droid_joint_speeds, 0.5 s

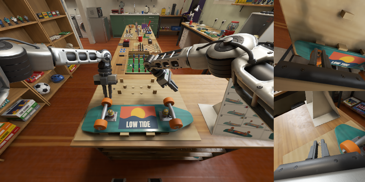R joints 96 6 -128 57 -86 108 153, 502 -223 112, -23 -73 -64, -95 31 0, 12. L joints 95 24 -114 67 -60 91 39, 462 159 90, -43 -1 -90, 2 -100 0, 14. Torso joints 457. Base. Head 0 45. Camera 121 0 472, 71 0 -71, 0 -100 0

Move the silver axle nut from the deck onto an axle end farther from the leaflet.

[0.00, 0.00, 0.00, 0.01, 0.00, 0.00, 0.00, 1.00, 0.01, 0.03, 0.00, 0.08, -0.01, -0.03, 0.04, 1.00, 0.000, 0.000, 0.000, 0.000, 0.00, 0.00]
